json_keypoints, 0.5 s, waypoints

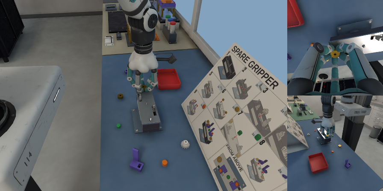R 395 329 99, 0 0 -100, -87 -49 0, 19, tips 0 -17 147, 16 -5 146, 10 14 146, -11 14 147, -16 -5 146. Camera 364 -261 548, 4 77 -64, 100 -6 0
{"arm": {"points": [395.1, 329.4, 219.2, 412.3, 338.5, 99.2, 378.7, 319.7, 99.1], "thumb": [0.0, -17.2, 146.6], "index": [16.3, -5.4, 145.8], "middle": [9.6, 13.9, 146.1], "ring": [-10.9, 13.9, 146.7], "little": [-16.1, -5.5, 145.6]}}

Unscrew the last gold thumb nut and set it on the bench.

{"arm": {"points": [394.9, 328.9, 219.9, 405.4, 335.3, 99.9, 385.0, 321.8, 99.9], "thumb": [0.0, -14.8, 145.2], "index": [12.4, -4.0, 143.8], "middle": [7.1, 10.3, 144.1], "ring": [-7.9, 9.9, 144.7], "little": [-12.1, -4.4, 143.7]}}
